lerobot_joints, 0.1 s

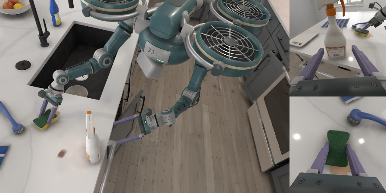R joints 41 9 27 49 4 -55 155, 531 -353 257, 61 -6 -79, -11 -99 -1, 46. L joints 13 6 -11 96 55 -50 134, 458 16 372, 64 -70 -30, -74 -67 0, 80. Torso joints 691. Camera 807 208 1131, -60 -19 -77, -47 87 15
{"right_j1.pos": 41.1, "right_j2.pos": 8.7, "right_j3.pos": 27.5, "right_j4.pos": 48.9, "right_j5.pos": 3.8, "right_j6.pos": -54.6, "right_j7.pos": 155.0, "right_grip.pos": 57, "left_j1.pos": 12.7, "left_j2.pos": 6.0, "left_j3.pos": -11.1, "left_j4.pos": 96.3, "left_j5.pos": 55.1, "left_j6.pos": -49.5, "left_j7.pos": 133.6, "left_grip.pos": 100, "t1.pos": 690.6}

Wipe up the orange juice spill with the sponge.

{"right_j1.pos": 41.3, "right_j2.pos": 8.7, "right_j3.pos": 27.4, "right_j4.pos": 48.5, "right_j5.pos": 3.6, "right_j6.pos": -54.4, "right_j7.pos": 155.0, "right_grip.pos": 54, "left_j1.pos": 12.6, "left_j2.pos": 6.0, "left_j3.pos": -11.1, "left_j4.pos": 96.4, "left_j5.pos": 55.0, "left_j6.pos": -49.6, "left_j7.pos": 133.6, "left_grip.pos": 100, "t1.pos": 690.6}
